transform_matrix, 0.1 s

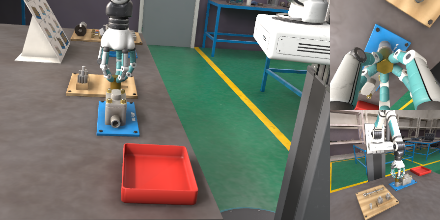R 580 58 105, 0 0 -100, -97 23 0, 24, tips 0 -21 146, 20 -3 146, 11 17 146, -12 15 146, -19 -6 145. Camera 346 1198 441, 6 -94 -35, -99 -10 9
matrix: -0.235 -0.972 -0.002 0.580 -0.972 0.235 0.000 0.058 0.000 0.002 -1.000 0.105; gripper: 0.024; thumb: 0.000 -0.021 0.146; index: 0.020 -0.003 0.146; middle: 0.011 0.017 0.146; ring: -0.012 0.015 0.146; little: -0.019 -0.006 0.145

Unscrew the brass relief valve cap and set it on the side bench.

matrix: -0.120 -0.993 -0.004 0.580 -0.993 0.120 -0.001 0.058 0.002 0.003 -1.000 0.110; gripper: 0.009; thumb: 0.000 0.009 0.126; index: -0.021 0.003 0.113; middle: -0.009 -0.017 0.115; ring: 0.013 -0.015 0.114; little: 0.016 0.007 0.116
